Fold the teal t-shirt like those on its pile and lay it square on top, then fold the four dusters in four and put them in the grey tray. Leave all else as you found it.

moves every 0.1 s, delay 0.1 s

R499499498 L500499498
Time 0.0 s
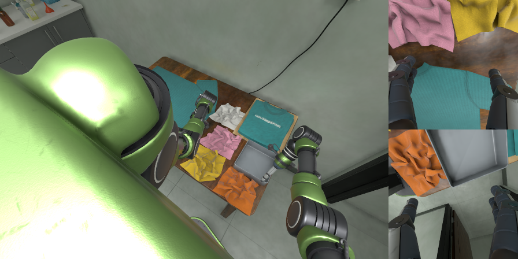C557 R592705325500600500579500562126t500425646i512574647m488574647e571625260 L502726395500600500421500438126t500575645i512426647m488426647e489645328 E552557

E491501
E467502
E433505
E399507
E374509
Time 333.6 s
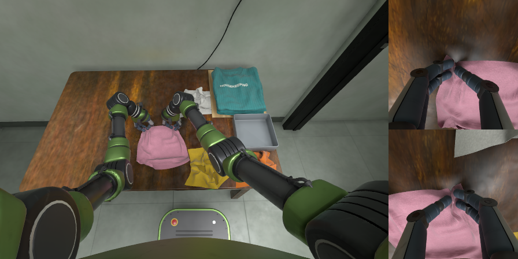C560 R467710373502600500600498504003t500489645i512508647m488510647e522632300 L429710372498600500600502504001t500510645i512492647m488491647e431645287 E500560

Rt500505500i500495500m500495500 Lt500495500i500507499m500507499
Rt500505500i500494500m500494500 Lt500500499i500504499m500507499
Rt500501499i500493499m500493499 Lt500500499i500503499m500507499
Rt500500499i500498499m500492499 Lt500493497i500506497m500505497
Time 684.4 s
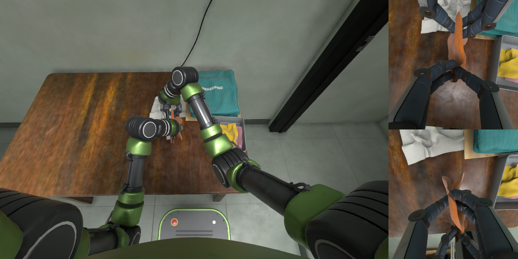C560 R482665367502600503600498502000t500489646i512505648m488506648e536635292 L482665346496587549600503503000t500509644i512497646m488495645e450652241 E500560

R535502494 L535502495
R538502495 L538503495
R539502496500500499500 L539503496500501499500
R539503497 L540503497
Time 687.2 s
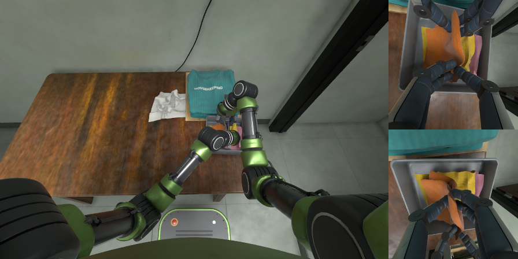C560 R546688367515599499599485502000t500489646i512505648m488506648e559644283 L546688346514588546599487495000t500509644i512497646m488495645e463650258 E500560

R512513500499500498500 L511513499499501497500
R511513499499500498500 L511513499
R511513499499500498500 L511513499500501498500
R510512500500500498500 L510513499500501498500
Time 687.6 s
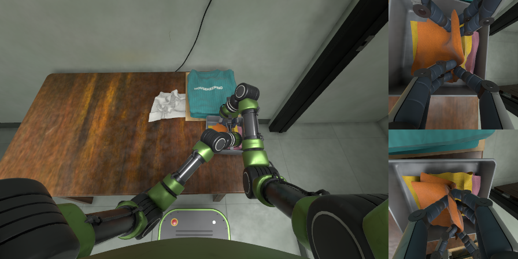C560 R550692367517598498598483502000t500489646i512505648m488506648e559644283 L550692346516588545599485494000t500509644i512497646m488495645e464650259 E500560

R509512500500500498500 L509512499
R508511500 L508511499499501498500
R506510499 L506510499
R505508499500500499500 L505508499
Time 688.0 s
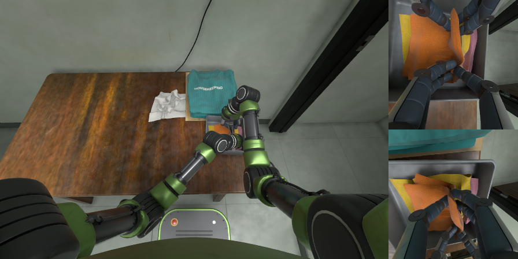C560 R553696367519598497598481503000t500489646i512505648m488506648e560644283 L552696346518588545598483493000t500509644i512497646m488495645e465649260 E500560

R504507499 L504507499
R503505499 L503505499
hold
L501501499
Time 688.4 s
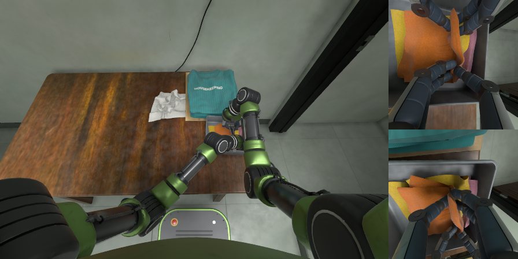C560 R555699367520598497598480503000t500489646i512505648m488506648e560644283 L554698346519588544598482493000t500509644i512497646m488495645e466649261 E500560

R500500500
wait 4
R499499499
R498499499
hold
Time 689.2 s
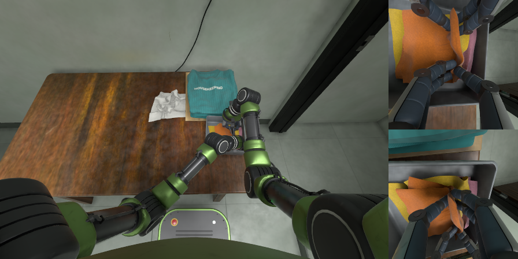C560 R555699368520598497598480503000t500489646i512505648m488506648e560644283 L554699346519588544598482493000t500509644i512497646m488495645e466649261 E500560

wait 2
Rt500518491 Lt500487494m500509496
Rt500513494i500491495m500491495 Lt500492497i500505497m500504498
Rt500501498i500503498m500503498 Lt500502499i500494499m500495500
Rt500494499i500511499m500510499 Lt500508501i500487500m500489501
Rt500492499i500512499m500511499 Lt500510501i500486500m500488501
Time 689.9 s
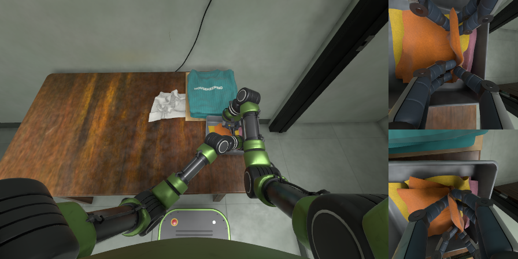C560 R554699368520598497598480503000t500490645i512507647m488507647e560644283 L554699346519588544598482493000t500509644i512495646m488493645e466649261 E500560

Rt500491500i500511500m500510500 Lt500508502i500490501
Rt500496500i500505500m500505500 Lm500496501
hold
Ri500499500
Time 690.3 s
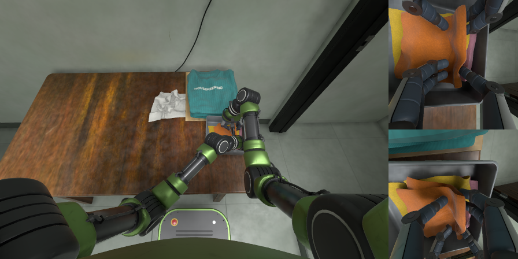C560 R554699368520598497598480503019t500481645i512517647m488517646e560644283 L554699346519588544598482493018t500518646i512483646m488483647e466649261 E500560

Rt500503499i500497499m500497499
R499498499t500506498i500494498m500495499
Rt500507497m500494498
Rt500498501i500502501m500502501
R500499499 L500498499
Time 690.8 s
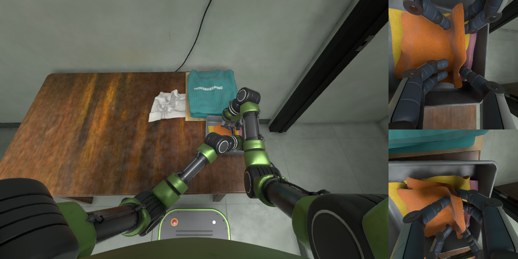C560 R554699368520598497598480503009t500487643i512513645m488513645e560644283 L554699346519588544598482493018t500519646i512483646m488483647e466649261 E500560

R502498499 L501497499
R503497499 L503497499
R505496499 L505496499
R506496499 L506496499
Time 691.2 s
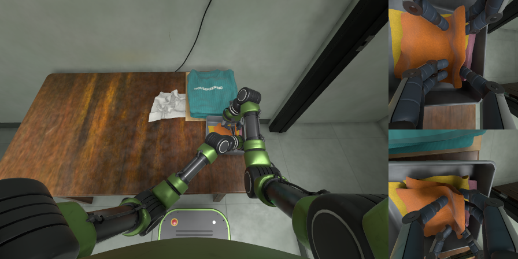C560 R555698368520598497598480503018t500482645i512517647m488517647e560644283 L555698346519588544598482493018t500519646i512483646m488483647e467649261 E500560

R508495499 L508495499
R509494499 L509494500
R510493499 L510493500
R510492499 L510492500
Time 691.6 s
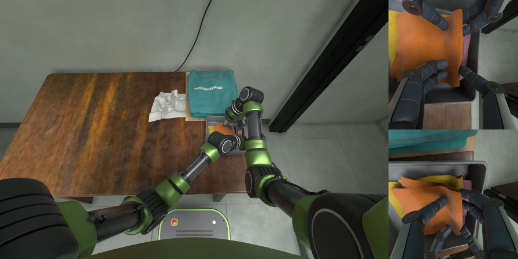C560 R558697367520598497598480503018t500482645i512517647m488517647e561644283 L558697346519588544598482493018t500519646i512483647m488483647e469648262 E500560

R510491499 L510491499
R510488499 L509489499
R509485499 L507485499
R506481499 L499480499
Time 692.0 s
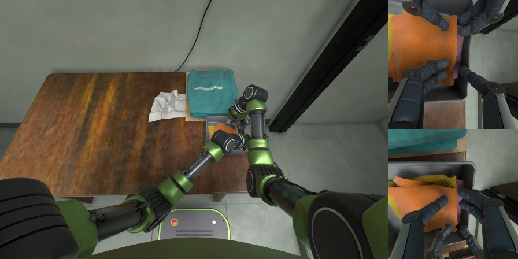C560 R561694367520598497598481502018t500482645i512517647m488517647e562643283 L561694346519588544598482493018t500518646i512483647m488483647e470647263 E500560

R502477499 L488476499
R497473500 L476473499
R491471499 L467471499
R487471499 L463472499
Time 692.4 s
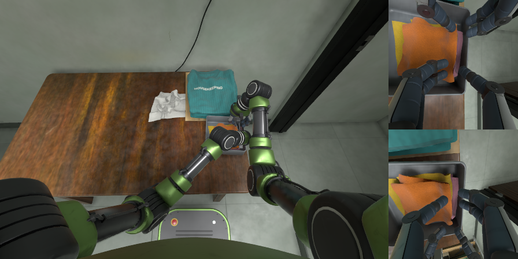C560 R562687368520598498598481502018t500482645i512517647m488517647e562643284 L557687346519588544598482493018t500518646i512483647m488483647e469648262 E500560

R485474499 L463475499
R488482499 L473482499
hold
L494496499
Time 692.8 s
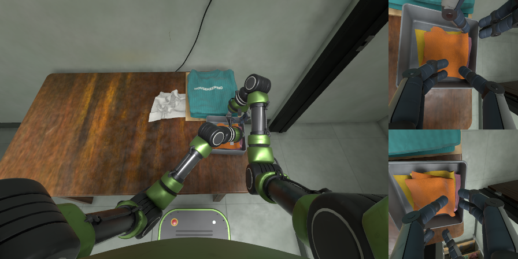C560 R558680368520598497598480503018t500482645i512517647m488517647e562642285 L547680346519588544598482493018t500518646i512483647m488483647e463650259 E500560

hold
hold
B500501500
L499499499 B503509500
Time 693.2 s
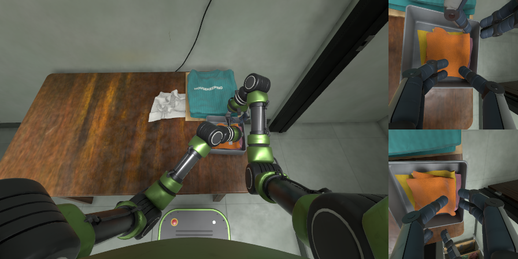C560 R558680367520598497598480503018t500482645i512517647m488517647e561642285 L546679346519588544598482493018t500518646i512483647m488483647e463650259 E500560

B509523500
B515537500
B519546500
B519548500
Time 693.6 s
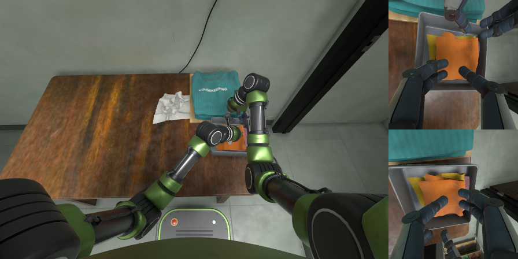C560 R545680367519598497598481503018t500482645i512517647m488517647e551643285 L534680346519588544598483493018t500518646i512483647m488483647e452650258 E500560

B517541500
B511528500
hold
hold
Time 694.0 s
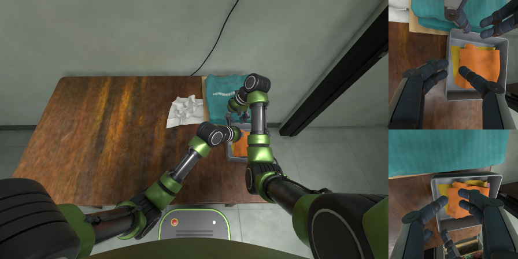C561 R549684369520598497598480502018t500482645i512517647m488517647e554647286 L538684348520588544598481492018t500518646i512483647m488483647e455655260 E500560

R505499497
hold
hold
hold
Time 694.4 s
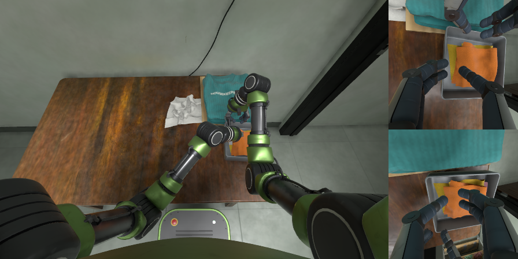C560 R549684368519598497598481501018t500482645i512517647m488517647e551646286 L538683347519588544598483492018t500518646i512483647m488483647e452654261 E500560

hold
hold
hold
hold
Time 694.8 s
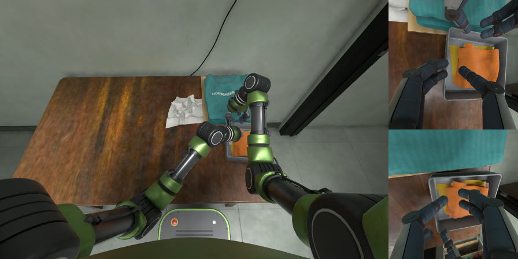C560 R556683373520598497598480503018t500482645i512517647m488517647e560645291 L545682352519588544598482493018t500518646i512483647m488483647e461653264 E500560

hold
hold
Rt500499500i500501500m500501500 L498499499m500499500
Rt500490500i500510500m500509500 L494499500499500500500t500509500i500491500m500491500
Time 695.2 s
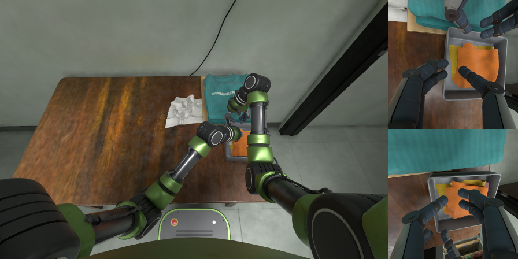C560 R556683373520598497598480503018t500482645i512517647m488517647e559645291 L544682352519588544598482493018t500518646i512483647m488483647e461653264 E500560

R498499499t500489500i500511500m500511500 L489499500498499501500i500490500m500490500
R497499499 L482499502497498501500t500508500
R496499500 L476500502497498502500
R495499500 L470500504496497502500
